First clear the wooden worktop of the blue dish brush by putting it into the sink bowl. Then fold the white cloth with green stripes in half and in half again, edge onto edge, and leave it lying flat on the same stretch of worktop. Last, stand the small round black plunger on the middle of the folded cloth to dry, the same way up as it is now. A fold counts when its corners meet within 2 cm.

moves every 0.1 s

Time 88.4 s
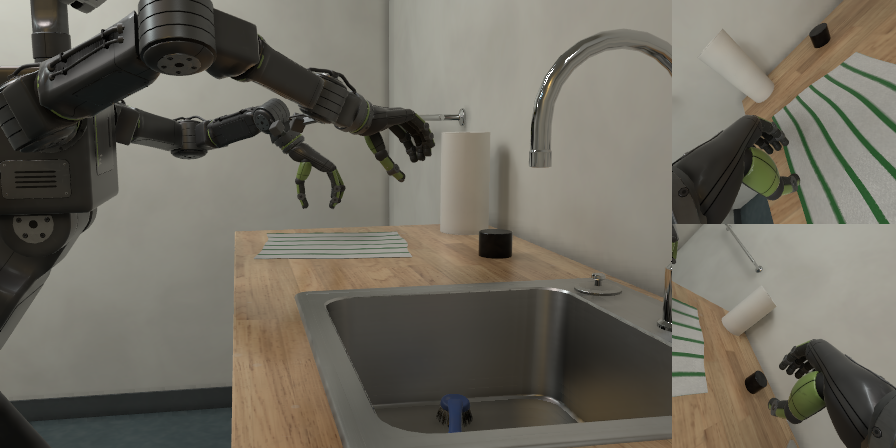C509 R533525561552583520553451569046t515516624i521577626m504577625r487577621l473580609e451477475 L492551646500600500400500500045t515484624i521423625m504423625r488422622l472420609e410515694

R493511503520518525500e504500506
R494509503518517522500e503498506
R494509502515516520500
R494507502513514517500
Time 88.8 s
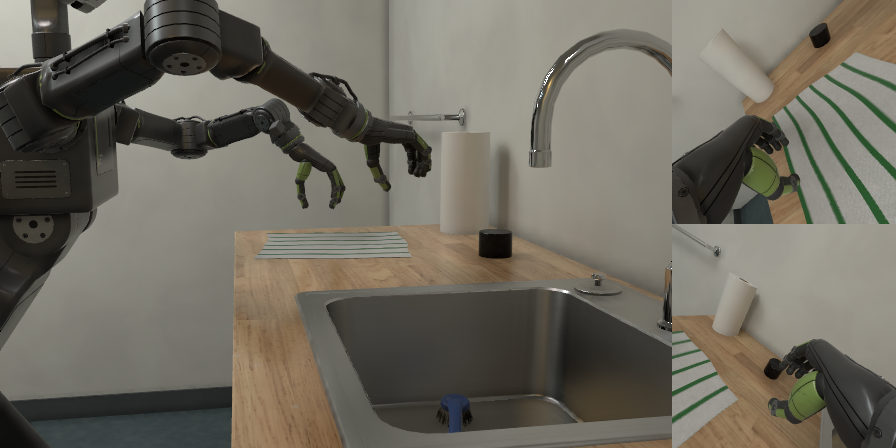C509 R529531563526590534585462535046t515516624i521577626m504577625r487577621l473580609e453476477 L492551646500600500400500500045t515484624i521423625m504423625r488422622l472420609e410515694

R495506502511512515500e503500505
R495505501509510512500e502497505
R496504501506508509500
R497503500504506506500
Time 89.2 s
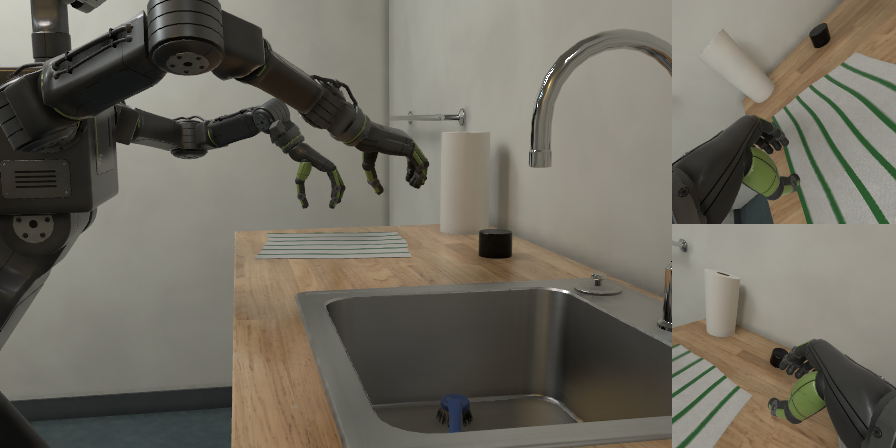C509 R527534564517589542595473518046t515516624i521577626m504577625r487577621l473580609e453476478 L493551646500600500400500500045t515484624i521423625m504423625r488422622l472420609e410515694

R498501500503503504500
hold
R499499499500500500500
hold
hold
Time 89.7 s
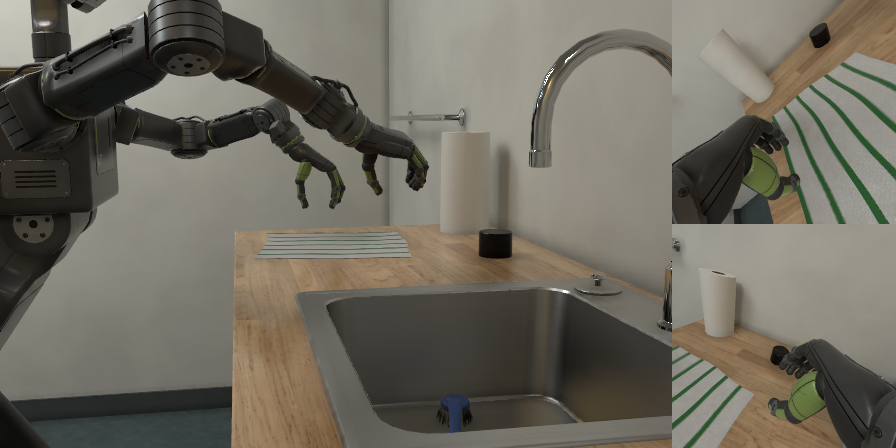C509 R527534564516589543596475516046t515516624i521577626m504577625r487577621l473580609e453477478 L492551646500600500400500500045t515484624i521423625m504423625r488422622l472420609e410515694

hold
hold
hold
R499499498
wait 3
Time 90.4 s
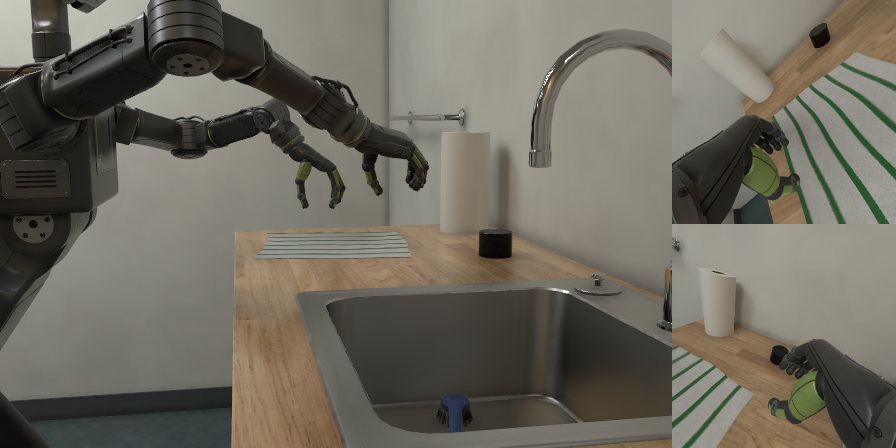C509 R527534564516589544596475516046t515516624i521577626m504577625r487577621l473580609e453477478 L493551646500600500400500500045t515484624i521423625m504423625r488422622l472420609e410515694

R491503506497502501500
R481508514493504503500
R471513523490505505500
R465517529487506507500e512485538
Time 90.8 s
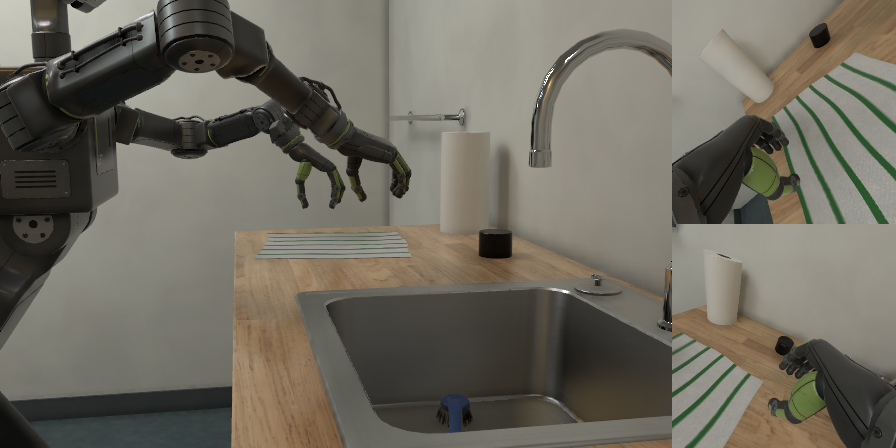C509 R518539571513594533598482513046t515516624i521577626m504577625r487577621l473580609e456475483 L493551646500600500400500500045t515484624i521423625m504423625r488422622l472420609e410515694

R462519531485507508500e512482549
R462519531484508508500
R462519531485508508500
R463518530486507507500e509501554
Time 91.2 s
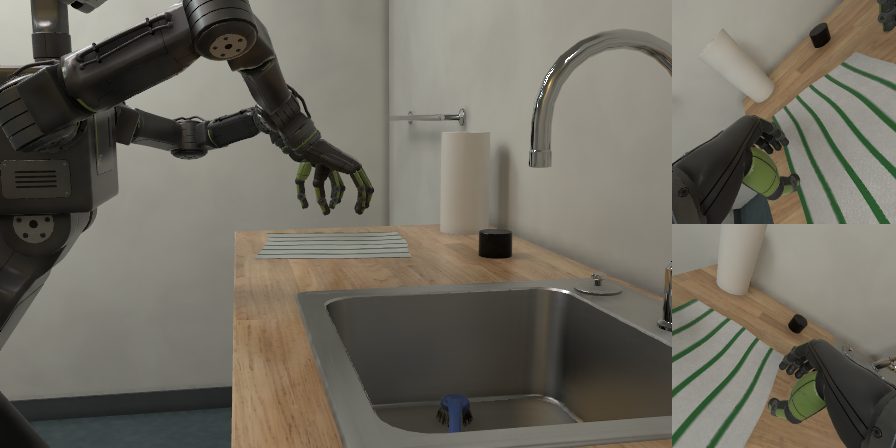C509 R502547584504599510600495504046t515516624i521577626m504577625r487577621l473580609e460469505 L492551646500600500400500500045t515484624i521423625m504423625r488422622l472420609e410515694

R471515522489505505500e508510541
R481509514492503504500e505510527
R491504505496502502500
hold
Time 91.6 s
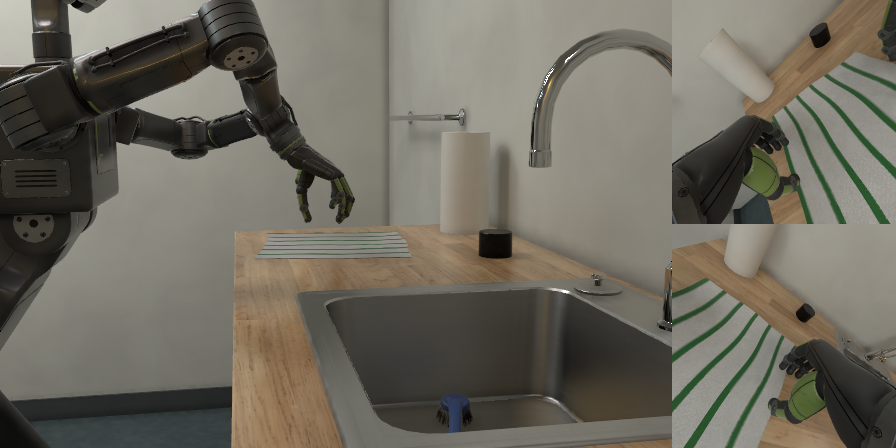C509 R495551589500600499600500499046t515516624i521577626m504577625r487577621l473580609e462472518 L493551646500600500400500500045t515484624i521423625m504423625r488422622l472420609e410515694

hold
hold
hold
hold
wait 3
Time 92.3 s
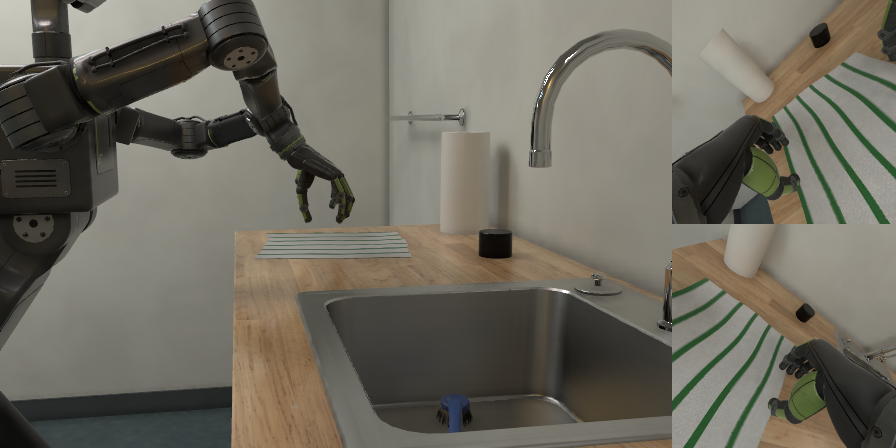C509 R495551589500600500600500499046t515516624i521577626m504577625r487577621l473580609e462472518 L492551646500600500400500500045t515484624i521423625m504423625r488422622l472420609e410515694

R502506499 L504505499
R506519498 L512516500
R508530497501500501500 L516527501
R506534498 L513532500
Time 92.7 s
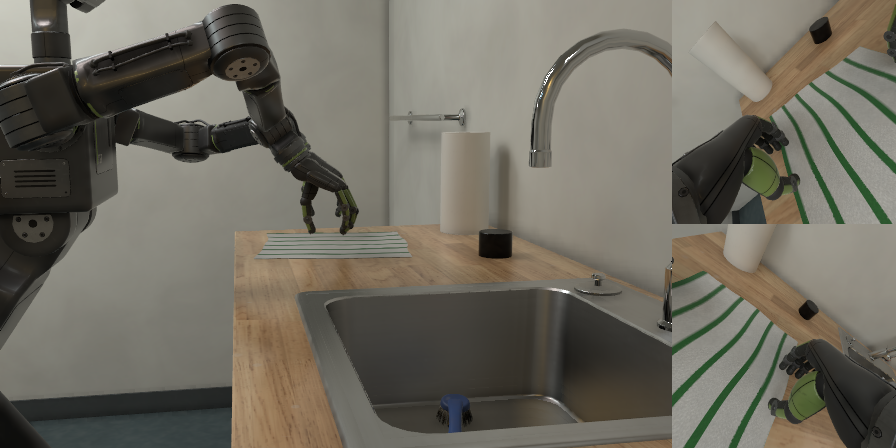C509 R497559588499600500600501500046t515516624i521577626m504577625r487577621l473580609e464477518 L497558647500600500400500501045t515484624i521423625m504423625r488422622l472420609e412518693

R503527498 L506527499
R499514499 L501515499
R498505499 L499505500
R498503499 L498503499
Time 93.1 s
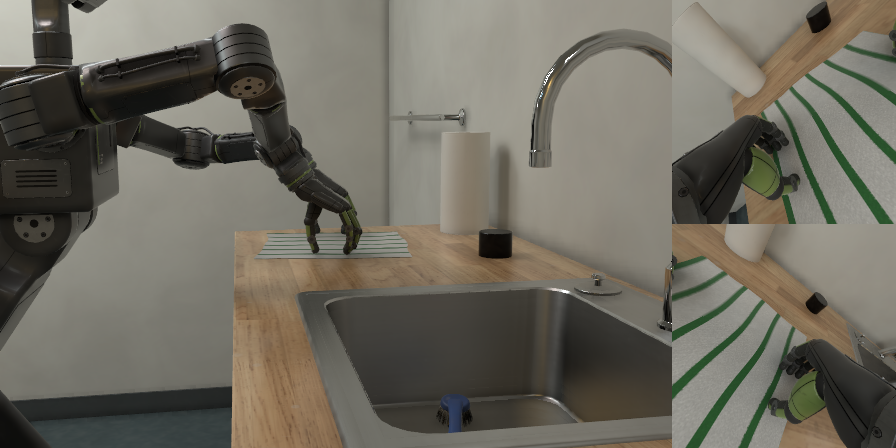C509 R498567588499600500600501499046t515516624i521577626m504577625r487577621l473580609e465482519 L499566647500600500400500501045t515484624i521423625m504423625r488422622l472420609e412522691

R499504499 L499503499
R500504499 L500503499
R499505498m500501500 L499504499
Ri500501500 L499505499i500499500
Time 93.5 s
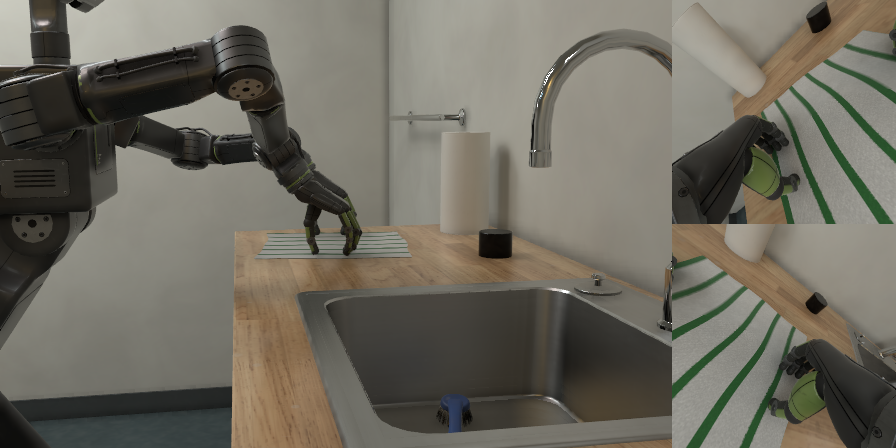C509 R498567588500600501600500499046t515516624i521577625m504576625r487577621l473580609e466483519 L499567647501600500400501501045t515484624i521424625m504423625r488422622l472420609e412522691

hold
Rt501500501m500501501 Lt500500501m500499501
Ri500501500 Li500498501m500498501
hold
Rm500502501
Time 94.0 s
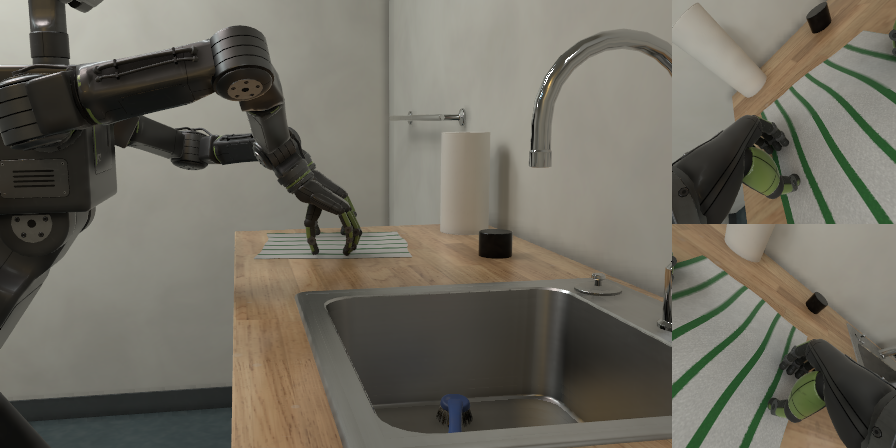C509 R498567588500600501600500500046t515516625i521577625m504577625r487577621l473580609e466483519 L499566647501600500400501501045t515484625i521424626m504423625r488422622l472420609e412522691

R499504499t500505500i500496500m500496500r500495500l500496500 Lt500495500i500505500m500505500r500505500l500506500
Li500506500
Ri500495500m500495500r500495500l500496500 L498505499t500495500i500506500m500505500r500505500l500506500
Rt501506499i500495500m500496500r500495500l500496500 L498504499t500495500i500506500m500505500r500505500l500505500
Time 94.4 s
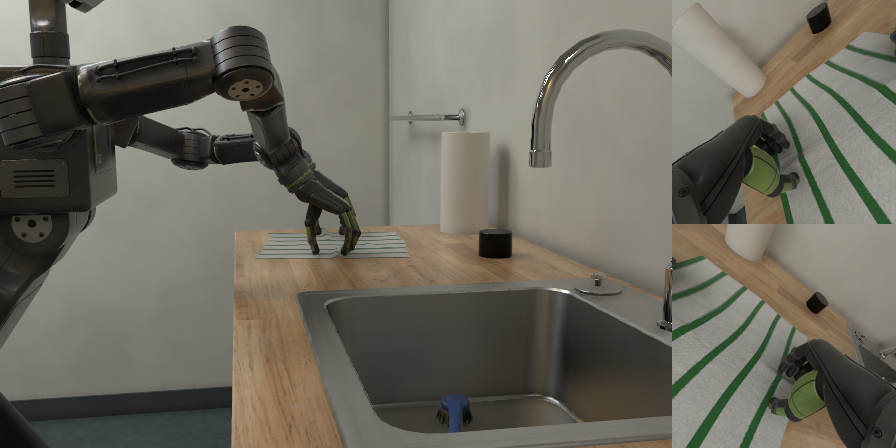C509 R498567589499600501600501500040t514518625i521573625m504572625r487572621l473575609e466483519 L499566647501600500400501501037t515481625i521429626m504429625r488427622l472427609e412522691

R499503498m500496500r500495500l500496500 Lt500495500i500506500m500505500r500505500l500505500
Rt501505500i500495500m500496500r500495500l500496500 Lt500494500i500507500m500505500r500505500l500505500
Rt500504500m500496500r500495500l500495500 Lt500494500i500507500m500505500r500505500l500505500
R498504498t500504500i500496500m500496500r500495500l500495500 Lt501493500i500507500m500505500r500505500l500505500
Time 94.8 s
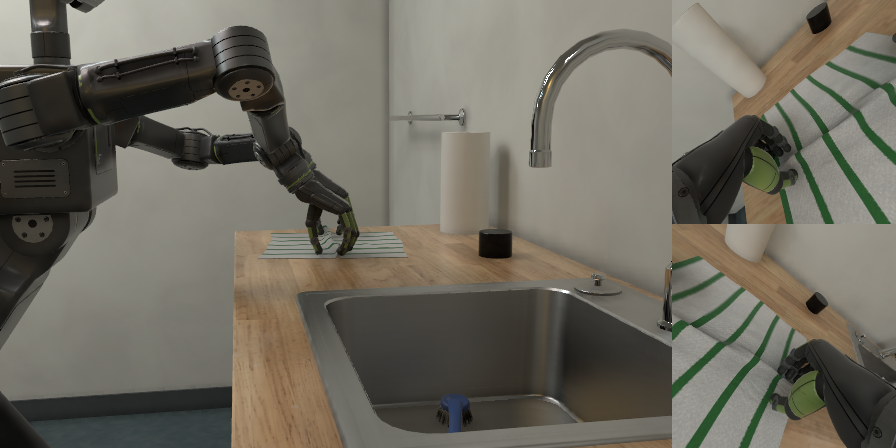C509 R498567589500600501600500500030t515523624i521568625m504567625r487565621l472569609e466483519 L499566647501600500400501501025t514476625i521436626m504435625r488434622l472434609e412522691

Rt500504500i500496500m500496500r500495500l500495500 Lt501493499i500507499m500505500r500505500l501505500
R499503498t500505500i500496500m500496500r500495500l500495500 Lt501493499i500507499m500505500r500505500l501505500
Ri500496500m500496500r500495500l500494500 Lt500494500i500506500m500505500r500505500l500505500
R500504498t500505500i500496500m500496500r500495500l500494500 L499505499m500505500r500505500l500505500
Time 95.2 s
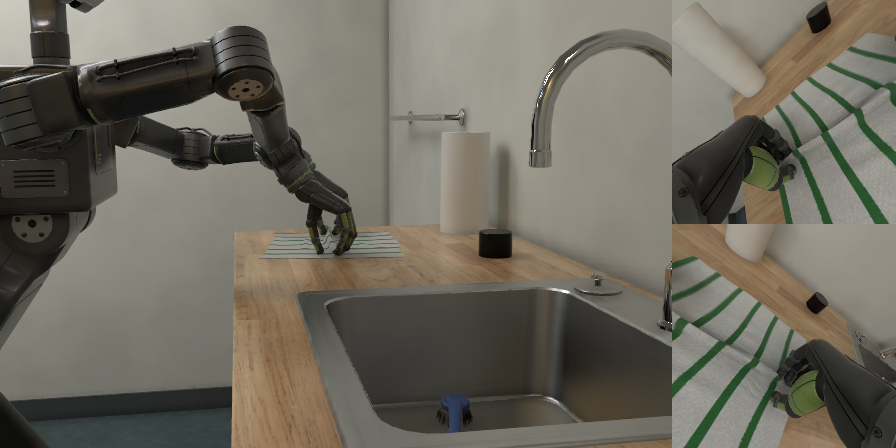C509 R498567589499600501600501500023t515526624i521563625m504563625r487559621l472563609e466483519 L499566647500600500400500501012t515469624i521444625m504441625r488440622l473439609e412522691

Rt500505500i500496500m500496500r500495500l500494500 Lt500495500i500505500m500505500r500505500l500505500
R499504498t500506500i500496500m500496500r500495500l500494500 Lt500494500i500506500m500505500r500505500l500505500
Rt500506500i500495500m500496500r500495500l500494500 Lt500493499i500506499m500505500r500505500l500505500
Rt500507500i500495500m500496500r500495500l500494500 L499504500t500492499i500505499m500505500r500506500l500505500
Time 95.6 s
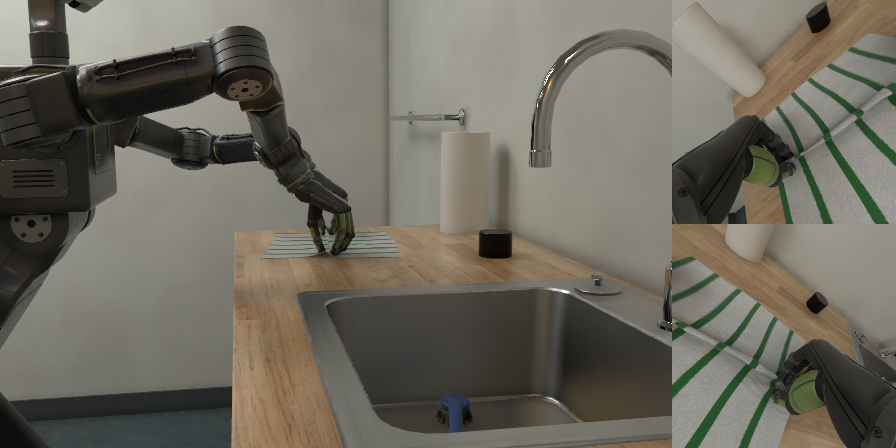C509 R498567589499600501600501500012t515531625i521558625m504557625r487552622l472555610e466483519 L499566647500600500400500501001t515466625i521450625m504448625r488447622l472446609e412522691

R500504498t500507500i500495500m500496500r500495500l501494500 Lt500492499m500505500r500506500l500505500
Rt500507499i500495500m500496500r500495500l501495500 Li500503499m500505500r500505500
R500503498t500507500i500495500m500496501 Lt502481493i499510496m500504497
Rt500507499i500494499m500495500 Lt504465484i498519491m501508495
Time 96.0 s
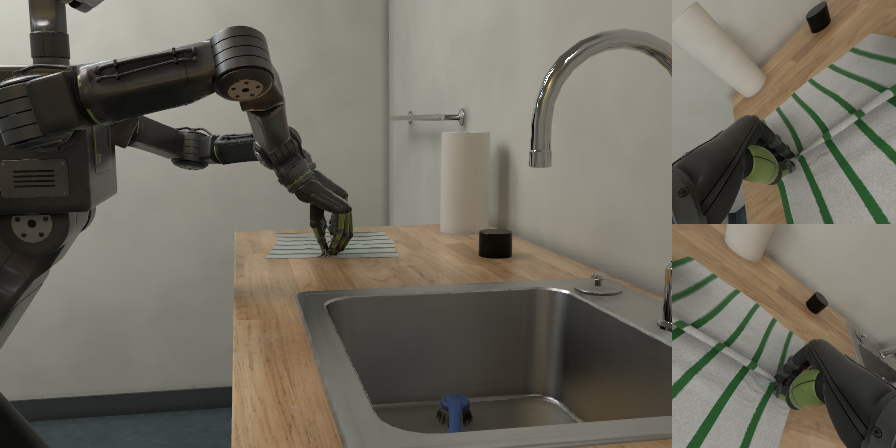C509 R498567589499600501600501500001t515537625i521552626m504552626r487547622l473549610e466483519 L499566647500600500400500501000t515463625i521450626m504452625r487452622l472451609e412522691

R499504498t500506500i500494499m500495500 Lt507454473i497526486m501511493
R499504498t501510497m500497499
Rt503528488i498486494m501493496
R499504498t505542477i497477489m501489493 L499504499
Rt507545473i498474487m501488493
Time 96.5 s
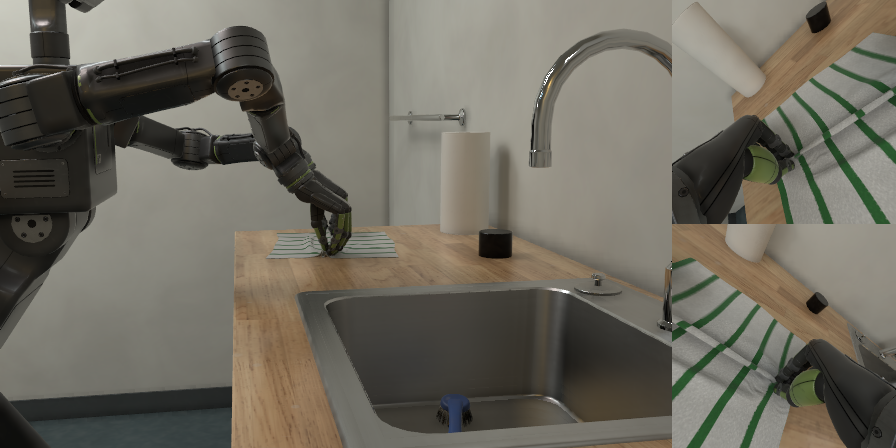C509 R498567589499600501600501500000t514539625i520552626m504549625r487547622l473549610e466483519 L499567647500600500400500501000t515462625i521450626m505452625r488453622l472451609e412522691

Ri499473486 Lm500512493
Rt507544473m502488493
hold
Ri497473486
hold
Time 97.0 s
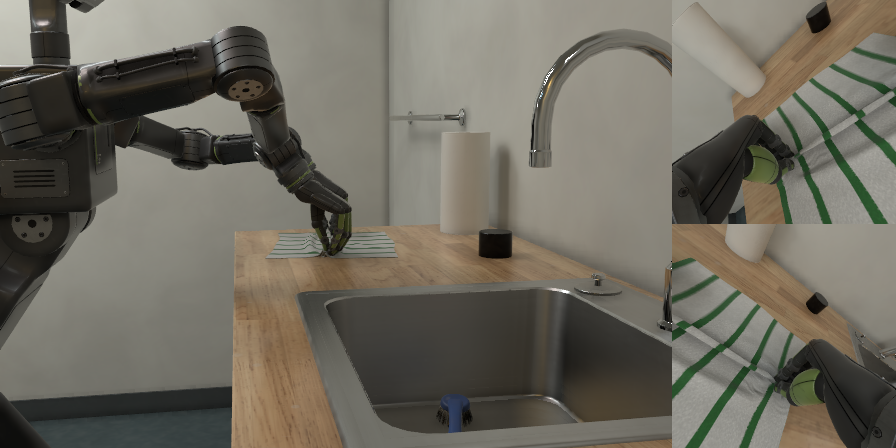C509 R498567589500600501600500500000t515541624i521551626m503549625r487547622l473549610e466483519 L499567646500600500400500501000t515461625i521450626m505452625r488453622l472451609e412522691

R499497498m502487493 L499498500
R499485498e500500493 L498487500
R499475498e500499490 L499476499
R498471497e498491492 L498469499
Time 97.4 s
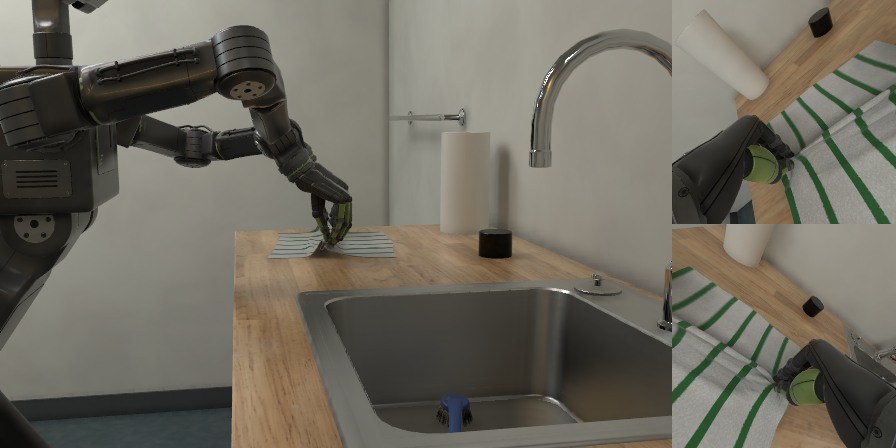C509 R499561589499600501600501499000t515541624i522552626m504550626r487547622l473549610e466483517 L499560647500600500400500500000t515461624i521449626m505452625r488453622l472451609e413520692

R498476498e497488496 L498475499i496527485
R498488499e499496500 L498488499
hold
hold
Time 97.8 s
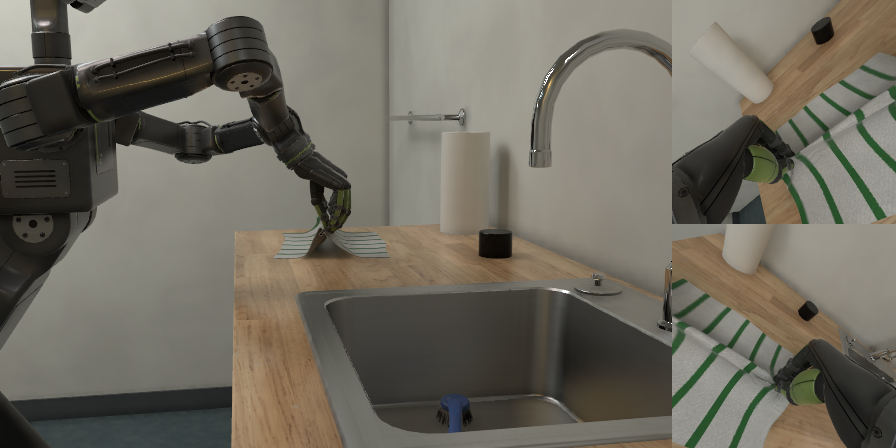C509 R498556588499600500600501499000t515542624i522551626m504550626r487547622l473549610e465480516 L499556647500600500400500500000t515460624i522449626m505452625r488453622l472451609e413518692

hold
R499499498
hold
R498498497 L498498498
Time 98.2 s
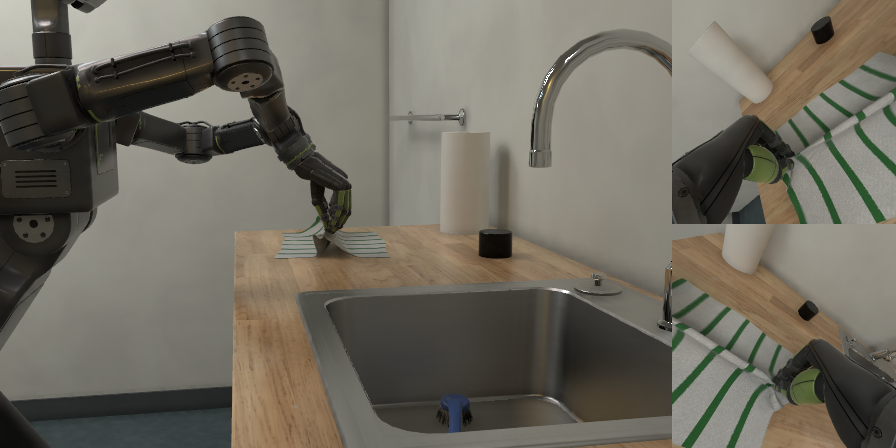C509 R498556588499600500600501499000t514543624i522550626m504550626r487547622l473549610e465480515 L499556647500600500400500500000t515460624i522449626m505452625r488453622l472451609e413518692

hold
hold
hold
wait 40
R493494498 L493494499
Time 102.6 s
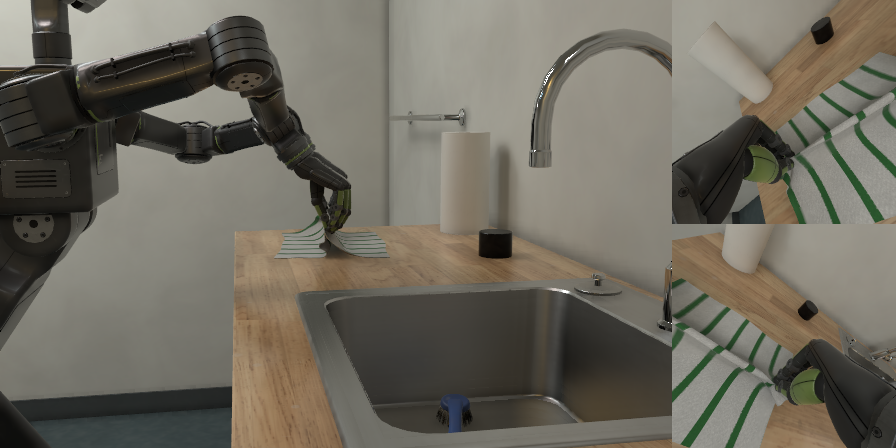C509 R498556588499600500600501499000t514543624i522550626m504550626r487547622l473549610e465480515 L498556646500600500400500500000t515460624i522449626m505452625r488453622l472451609e413518692

R485488498 L485488498
R477482498500499499500 L477481498
R471477498 L471477498500499500500
R469475498e493481499 L468475497
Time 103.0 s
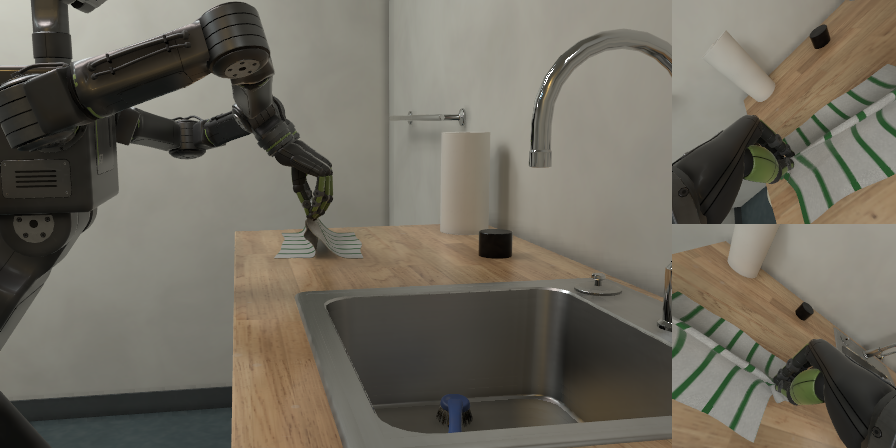C509 R488548588500600501600500500000t514543624i522550626m504550626r487547622l473549610e463475513 L488548646500600500400500499000t515460624i522449626m505452625r488453622l472451609e408515695

R469475498499499500500 L468474497
R469476498 L468475497
R469476498 L469475497500499500500
R470475498500499501500 L469475497
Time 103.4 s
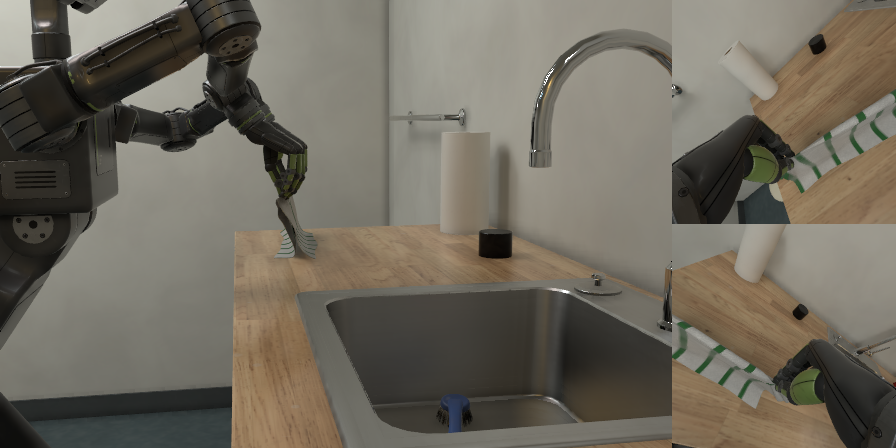C509 R475538587500600500600500501000t514543624i522550626m504550626r487547622l473549610e460467513 L475537645501600500400501498000t515460624i522449626m505452625r488453622l472451609e401511699

R472474498 L471474498
R479479498500499500500 L476476498500499501500
R489489498 L483483497
R505506499e501501501 L501502498
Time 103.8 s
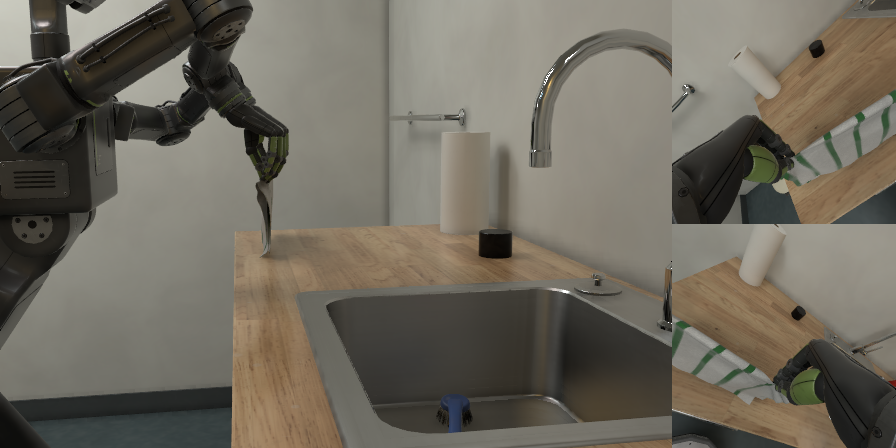C509 R468531587500600500600500502000t514543624i522550626m504550626r487547622l473549610e458462513 L466529645501600500400501497000t515460624i522449626m505452625r488453622l472451609e397506701

R520520500 L518519499
R526527500 L526528499
R527528499 L527528499e511510495
R526526499 L526527499
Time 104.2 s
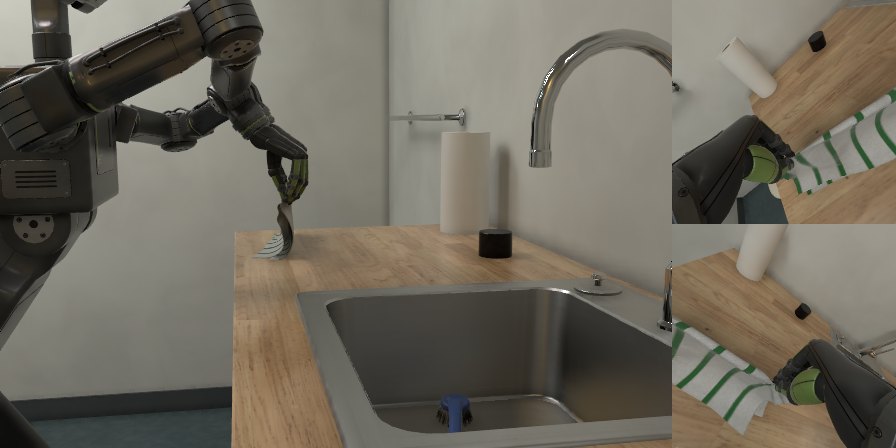C509 R478541587500600499600500502000t514543624i522550626m504550626r487547622l473549610e461469513 L476540645499600500400499498000t515460624i522449626m505452625r488453622l472451609e401511699

R525525499 L526525499
R525525499 L526526500
R526525500e506518504 L527526500
R527526500e505516505 L527526499
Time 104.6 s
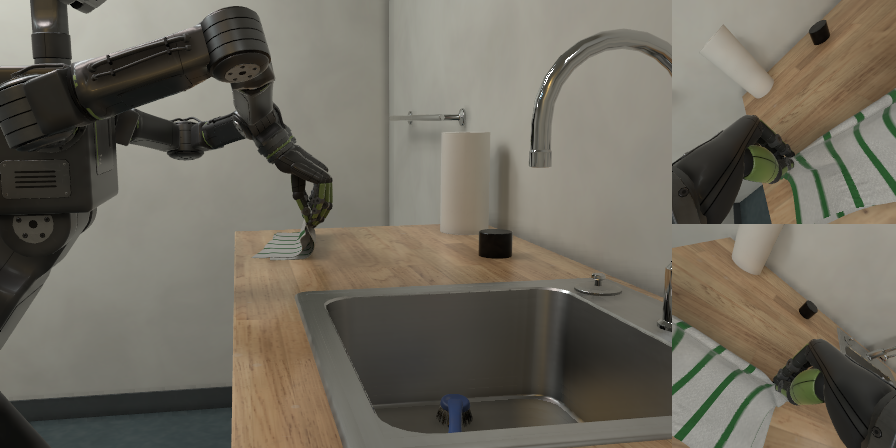C509 R491554588500600499600500503000t514543624i522550626m504550626r487547622l473549610e464477514 L489553645499600500400499498000t515460624i522449626m505452625r488453622l472451609e407516695

R527525499 L527525499
R526521499 L526521500
R524516499 L524516499
R520511499 L520511499
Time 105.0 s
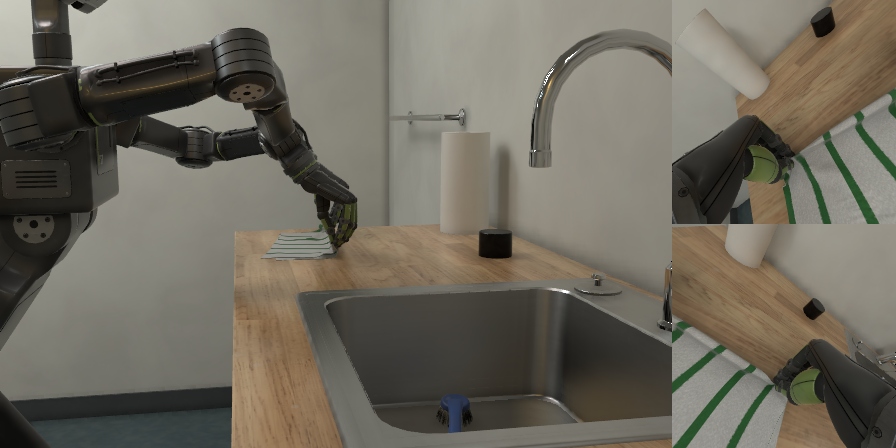C509 R502563588500600499600500502000t514543624i522550626m504550626r487547622l473549610e466484516 L501562645499600500400499498000t515460624i522449626m505452625r488453622l472451609e414521691

R514507499 L514507499
R507503499 L507502500
hold
L499498499
